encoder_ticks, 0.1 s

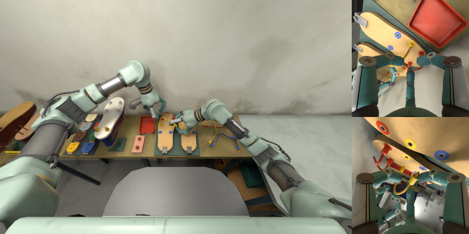R joints 41 27 -45 109 92 -82 -93, 488 10 78, 17 73 -66, -98 17 -7, 36, tips 0 -26 132, 23 13 132, -23 13 132. L joints 75 28 -70 91 123 -115 -16, 528 98 120, -5 -21 -98, 39 89 -22, 29, tips 0 23 133, 19 -11 132, -20 -11 133. Torso joints 370. Base. Head 0 49. Camera 105 0 582, 66 0 -75, 0 -100 0
2513,2353,1538,3284,3096,1112,990,36,0,-26,132,23,13,132,-23,13,132,2902,2371,1256,3081,3450,744,1867,29,0,23,133,19,-11,132,-20,-11,133,370,0,0,2048,2049,2602

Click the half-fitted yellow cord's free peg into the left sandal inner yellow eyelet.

2517,2377,1544,3309,3112,1110,998,37,0,-26,132,22,12,132,-23,13,132,2906,2374,1255,3079,3456,748,1879,29,0,23,133,20,-11,132,-20,-11,133,370,0,0,2048,2049,2601
